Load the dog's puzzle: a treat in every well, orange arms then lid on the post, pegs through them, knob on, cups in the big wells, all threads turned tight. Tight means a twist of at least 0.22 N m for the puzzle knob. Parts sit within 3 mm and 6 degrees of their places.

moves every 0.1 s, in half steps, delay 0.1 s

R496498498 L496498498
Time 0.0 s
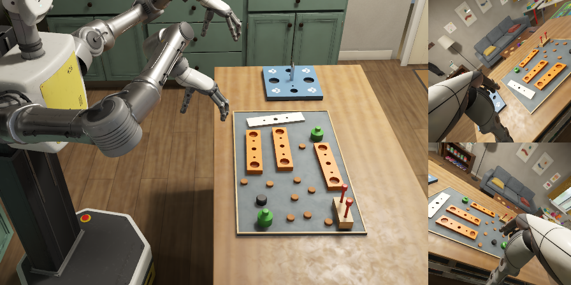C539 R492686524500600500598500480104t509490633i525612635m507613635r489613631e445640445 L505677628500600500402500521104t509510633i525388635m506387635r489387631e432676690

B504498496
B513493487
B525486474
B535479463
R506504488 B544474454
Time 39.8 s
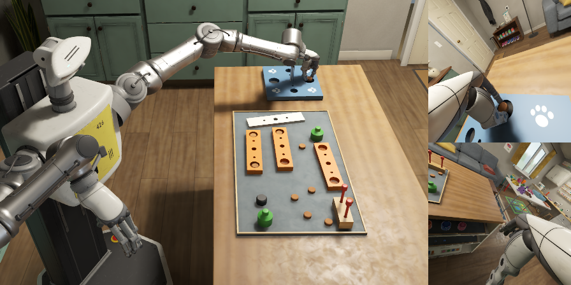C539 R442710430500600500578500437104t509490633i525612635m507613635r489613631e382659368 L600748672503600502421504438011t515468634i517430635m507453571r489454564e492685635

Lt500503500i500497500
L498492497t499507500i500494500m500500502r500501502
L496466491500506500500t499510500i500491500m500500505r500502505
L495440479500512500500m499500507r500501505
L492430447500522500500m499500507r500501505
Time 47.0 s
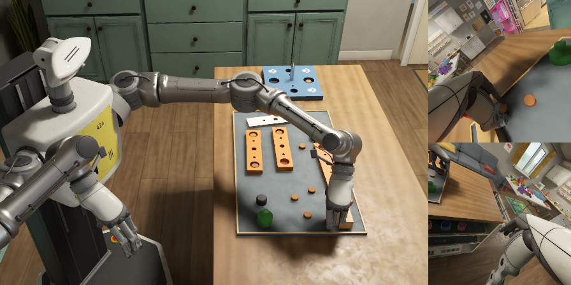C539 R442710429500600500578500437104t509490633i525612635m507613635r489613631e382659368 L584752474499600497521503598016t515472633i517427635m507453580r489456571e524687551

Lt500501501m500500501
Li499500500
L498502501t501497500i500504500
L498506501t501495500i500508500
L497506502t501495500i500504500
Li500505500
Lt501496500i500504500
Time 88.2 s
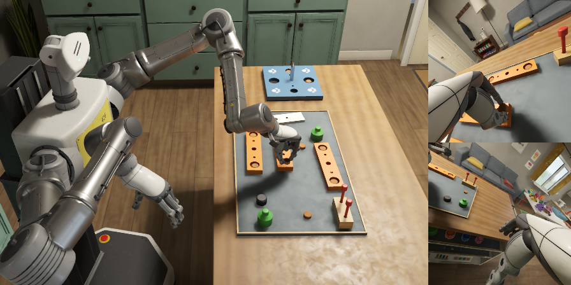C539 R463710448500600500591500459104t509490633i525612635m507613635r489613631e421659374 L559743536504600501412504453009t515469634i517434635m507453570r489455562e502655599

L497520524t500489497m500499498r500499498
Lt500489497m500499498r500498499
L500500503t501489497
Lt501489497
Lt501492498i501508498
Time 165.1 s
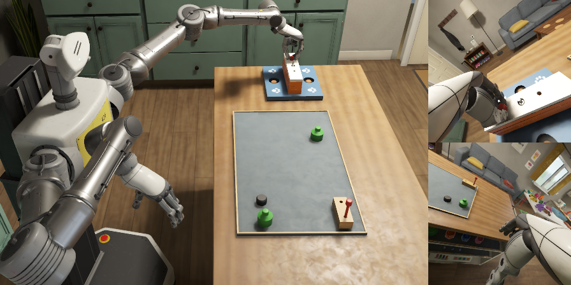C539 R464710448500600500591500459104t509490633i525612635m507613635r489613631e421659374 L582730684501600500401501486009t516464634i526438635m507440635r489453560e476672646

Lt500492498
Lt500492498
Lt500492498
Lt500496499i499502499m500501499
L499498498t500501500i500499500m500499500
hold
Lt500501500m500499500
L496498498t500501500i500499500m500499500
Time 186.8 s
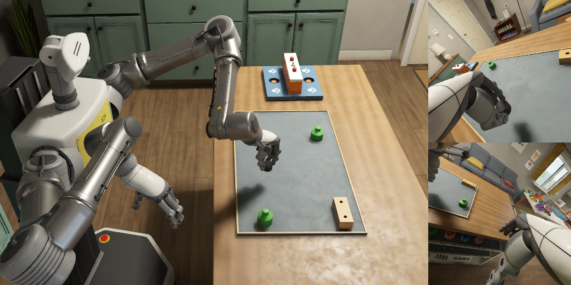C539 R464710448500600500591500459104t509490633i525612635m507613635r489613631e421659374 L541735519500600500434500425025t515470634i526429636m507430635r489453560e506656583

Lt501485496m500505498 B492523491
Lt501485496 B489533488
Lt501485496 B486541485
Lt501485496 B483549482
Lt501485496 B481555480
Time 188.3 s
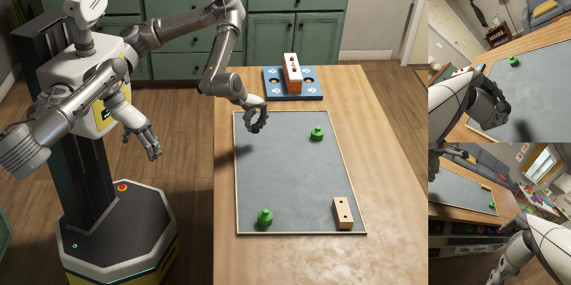C539 R444710518500600500581500441104t509490633i525612635m507613635r489613631e387659457 L535735572500600500420500441025t515470634i526429636m507430635r488453560e514656643

Lt501484496 B486542484
Lt501485496 B488534487
Lt501485496 B491525491
Lt501485496 B494516494
Lt501484496
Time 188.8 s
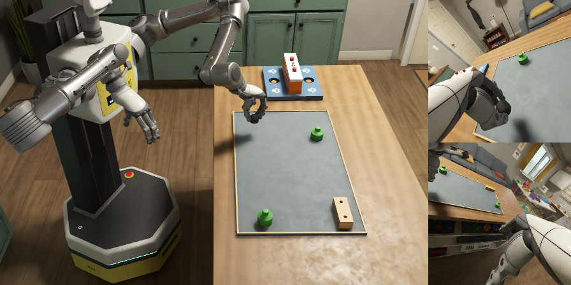C539 R442710535500600500578500438104t509490633i525612635m507613635r489613631e382659474 L535735585500600499417500444025t515470634i526429636m507430635r488453560e517656654

Lt501484496
Lt501484496
Lt501485496
Lt501485496
Lt501485496
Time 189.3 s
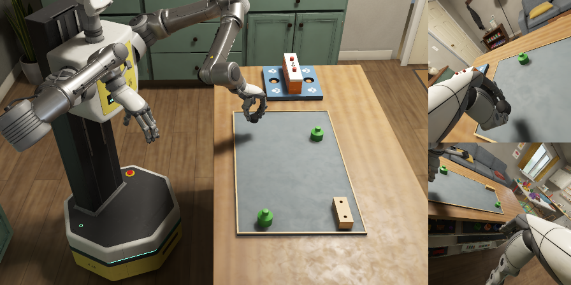C539 R442710535500600500578500437104t509490633i525612635m507613635r489613631e382659474 L535735584500600500417500445025t515470634i526429636m507430635r488453560e517656655

Lt501484496
Lt501484496
Lt501484496
Lt501485496
Lt501485496
L508494519500496500500t501485496
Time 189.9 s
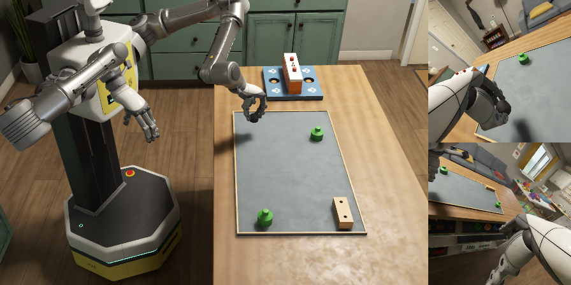C539 R442710535500600500578500437104t509490633i525612635m507613635r489613631e382659474 L535735584500600500417500445025t515470634i526429636m507430635r488453560e517656655

L520490542500488500500t501484496
L535484569500480500500t501484495
L543482587500474500500t501484495
L549480595500470500500t501485496
L551478599500470500500t501484496i498511497m500506498e496492567
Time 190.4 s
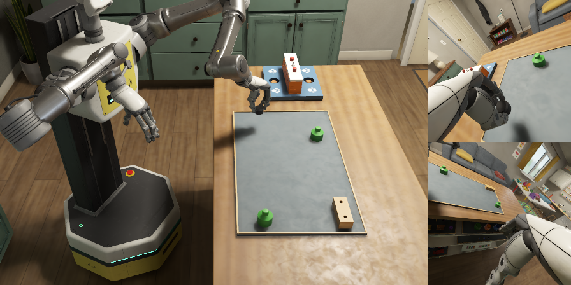C539 R442710535500600500578500437104t509490633i525612635m507613635r489613631e382659474 L542732599500600499426500433025t515470634i526428636m507430635r488453560e517654668

L551478599500470500500t501482495i498512497m500507498e494492563
L550478597500470500500t501481495e493494562
L549478595502470499500t501481495e492498557
L550478597502470499500t501482495e491500553
L552478596502470499500t501483495e491502549
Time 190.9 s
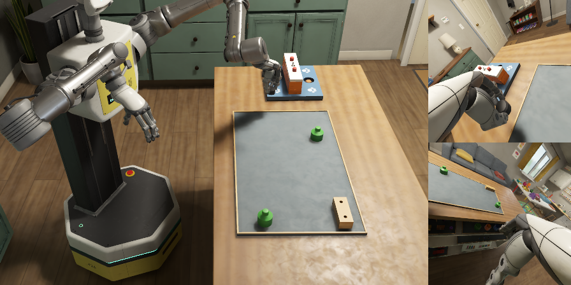C539 R442710535500600500578500437104t509490633i525612635m507613635r489613631e382659474 L555727623500600499446500416024t515470634i525428636m507430635r488453560e515653685

L552478596500470500500t500484496i499511497m500506498e491502546
L549478595502470499500t500485496m500505498
L549478595502470499500t500486496i499510497
L549478595502470499500t500486496
L549480595502472499500t500486496
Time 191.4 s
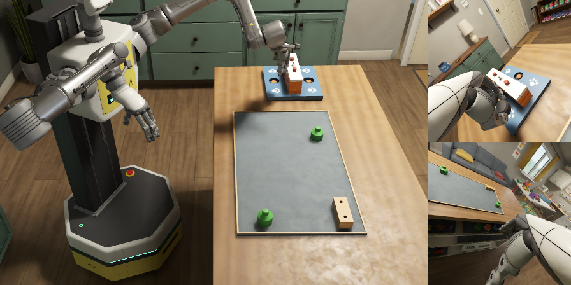C539 R442710535500600500578500437104t509490633i525612635m507613635r489613631e382659474 L569722648500600499471499404025t515470634i526429636m507430635r488453560e512654697

L549486595502472499500t500486496
L549494595502472499500t501484496e499510513
L540508577502476499500t501483496i498510497
L526526550500482497500t501483495
L511528526t501483495m500506498
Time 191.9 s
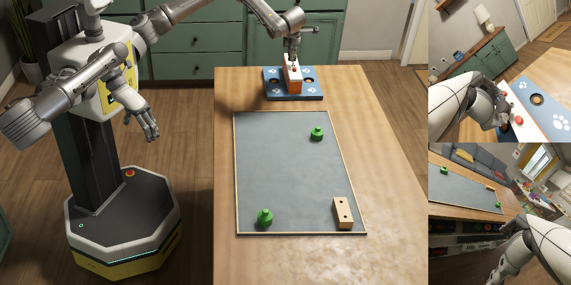C539 R442710535500600500578500437104t509490633i525612635m507613635r489613631e382659474 L581721670500600500494500400025t515470634i526429636m507430635r488453560e512657702

L503514510502496499500t501484496
Lt501484496
Lt501484496
Lt501484496m500505498
Lt501484496
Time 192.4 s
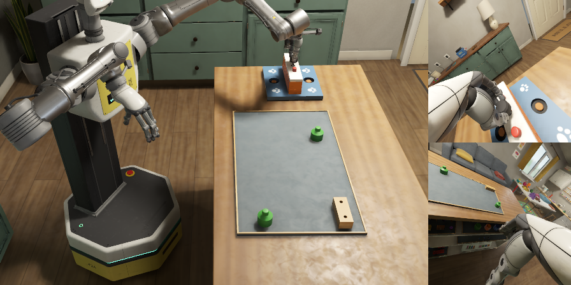C539 R442710535500600500578500437104t509490633i525612635m507613635r489613631e382659474 L582724672500600500497500400025t515470634i526429636m507430635r488453560e512658702

Lt501484496
L496498498t501484496
Lt501484496
Lt501484496
Lt501484496
Lt501484496
Lt501484496
L497498500t501485496e498482484
Lt501485496e496466474
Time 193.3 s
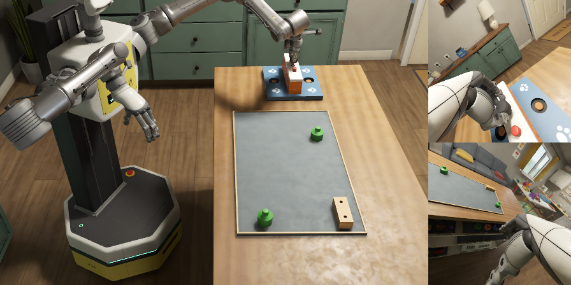C539 R442710535500600500578500437104t509490633i525612635m507613635r489613631e382659474 L582725672500600500497500400025t515470634i526429636m507430635r488453560e512657701

Lt501485496e494458467
Lt501484496e493458466
Lt501484496e492458461
Lt501484496e493466463
Lt501484496
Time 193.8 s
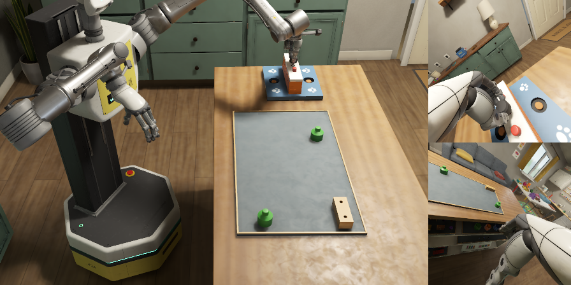C539 R442710535500600500578500437104t509490633i525612635m507613635r489613631e382659474 L581724672500600500497500400025t515470634i526429636m507430635r488453560e509646693

Lt501484496
Lt501484496
Lt501484496
Lt501485496
Lt501485496
L497504500t501485496
L497508500500502497500t501484496e507512503
L498510501t501484496e507516507
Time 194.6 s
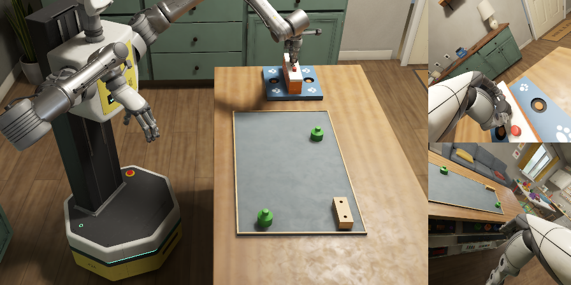C539 R442710535500600500578500437104t509490633i525612635m507613635r489613631e382659474 L581725672501600500497500400025t515470634i526429636m507430635r488453560e509646693

L497508502t501484496e507518507
L497508502t501484496
L497506500t501484496
L497506500t501484496
L497506500t501484496
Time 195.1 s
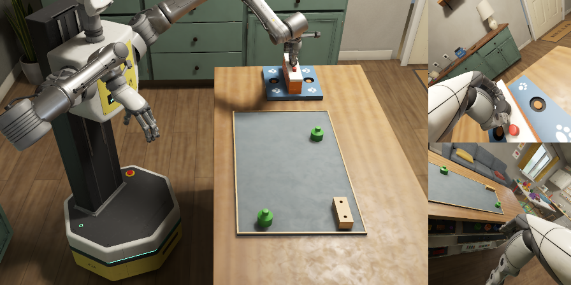C539 R442710535500600500578500437104t509490633i525612635m507613635r489613631e382659474 L581727672502600500496500400025t515470634i526429636m507430635r488453560e510648695

L498504501t501485496
Lt501484496
Lt501484496
Lt501484495
Lt501485496
L501500502500500503500t501485496m499504499
L501500502498516504500t501486496i498509497
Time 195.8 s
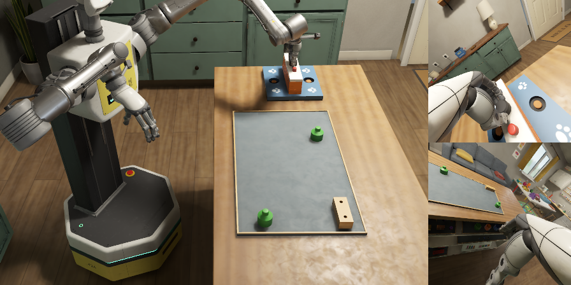C539 R442710535500600500578500437104t509490633i525612635m507613635r489613631e382659474 L581728672502600501496501400025t515471634i526429635m507430635r488453560e510649694

L501500502498556504500t501486497e488514555
L500500503498592501500t501486497
L498500501497608500500t501486497i499509498
L498500501497612500500t501486496m501503499e453530610
L497500500497612500500t501485496
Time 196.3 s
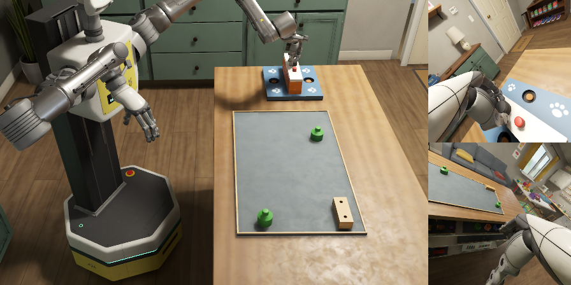C539 R442710535500600500578500437104t509490633i525612635m507613635r489613631e382659474 L582728672499600501438500422025t515471634i525429635m506431635r488453560e503652715

L498500501497612500500t501486496
L497500500497612500500t501486496
L497500500497608500500t501486496
L497500500497600500500t501486497e465508540
L497500500496594501500t501487497
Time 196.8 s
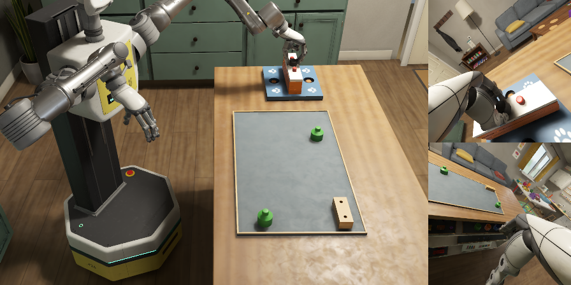C539 R442710535500600500578500437104t509490633i525612635m507613635r489613631e382659474 L582728672499600501400499506025t515471634i525429635m507430635r488453560e491658733

L496500498496588501500t501487497
L496500501497584500500t501487497
L496500501498580501500t501487497
L496500501500582500500t501487497
L497500500501588502500t501487497
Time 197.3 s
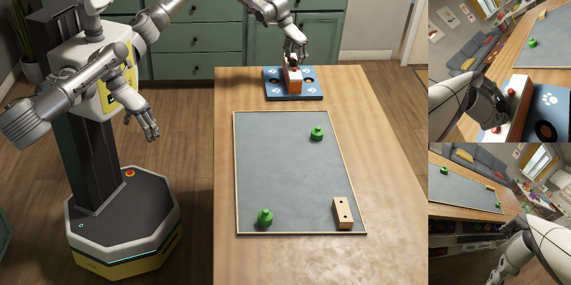C539 R442710535500600500578500437104t509490633i525612635m507613635r489613631e382659474 L582728672500600500431500573025t515470634i525428635m507430635r488453560e492659733

L496500498500594503500t501487497
L496500498500598503500t500488497e568528434
L494500499498600501500t500487497
L494500499500606503500t500487497e580536398
L496500501501610502500t500487497
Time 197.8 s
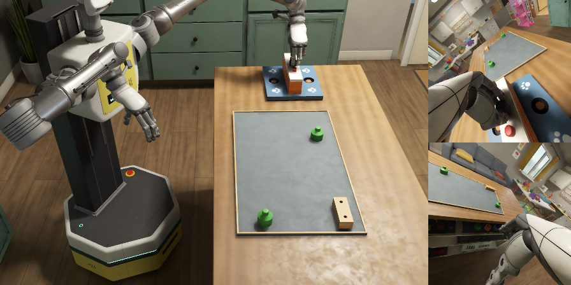C539 R442710535500600500578500437104t509490633i525612635m507613635r489613631e382659474 L582728672501600499509501600025t515470634i525428635m507430635r488453560e507666717

L496500501501612502500t500487496
L494500499502596503500t500487496
L493500500504554502500t500487496
L494500502504518502500t500487497
Lt501486497
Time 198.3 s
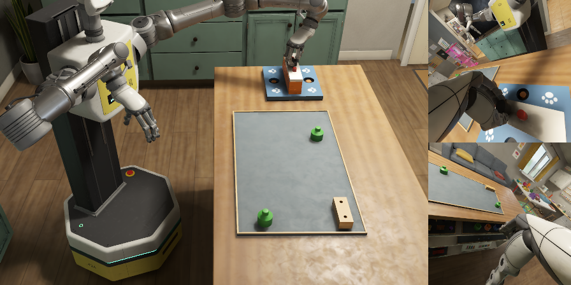C539 R442710535500600500578500437104t509490633i525612635m507613635r489613631e382659474 L582728672500600498573501568025t515471634i525429635m507430635r488453560e518673697

Lt501486497
Lt501486496
Lt500491498i500505499m500502499
L495498503504500499500t500499500i500501500m500501500e500496490
L493496505506500498500t500501500i500499500m500499500e500490493
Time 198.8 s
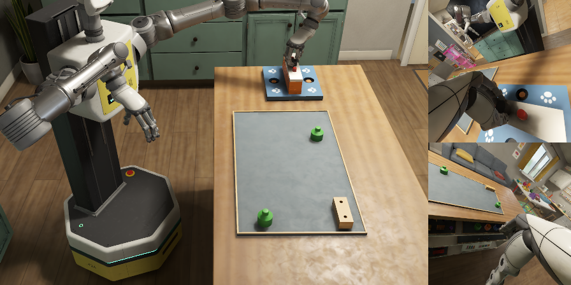C539 R442710535500600500578500437104t509490633i525612635m507613635r489613631e382659474 L582729672499600499573501568026t515471634i525429635m507430635r488453560e519673695

Le501496494
L495492503t500501500i500499500m500499500
L495478503i500499500m500499500
L496472501502482499500t499503500i500496500m500496500
L496478501502444499500t499507499i500492499m500491499r500502504
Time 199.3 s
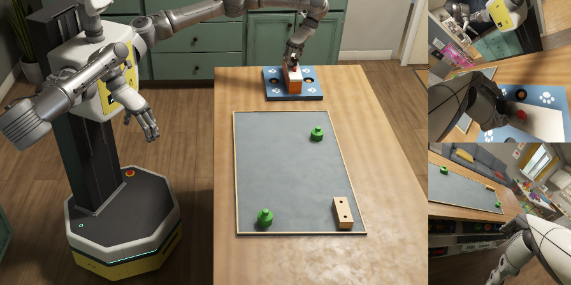C539 R442710535500600500578500437104t509490633i525612635m507613635r489613631e382659474 L582726672500600501573499568031t515474634i525427636m507427635r488453560e518670697

L497492502502410499500t499506500i500493500r500501505e448468599
L497496502499392498500m500495500r500501506e436462613
L496496501498390497500r501501506
L496496501498392497500t500499500r501501505
L496496501498398497500t500499500r501502504e430470577
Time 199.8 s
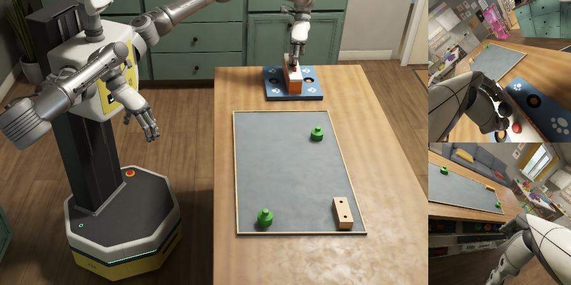C539 R442710536500600500578500437104t509490633i525612635m507613635r489613631e382659474 L582725672499600503501497600045t514480634i525419635m507419635r489455568e502662723

L497496500498404497500
L496496498498408494500
L496498498498414494500r500500501
L495496496498418494500
L497498495498420497500
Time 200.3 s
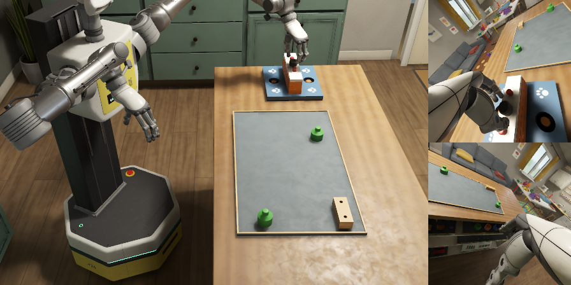C539 R442710535500600500578500437104t509490633i525612635m507613635r489613631e382659474 L582725673499600502423498564044t514479634i525419635m507419635r490456571e490658734

L497498495499420496500e496494501
L498498497499416496500
L498496497499410496500
L499498498500402497500
L499498498502396496500e546478437
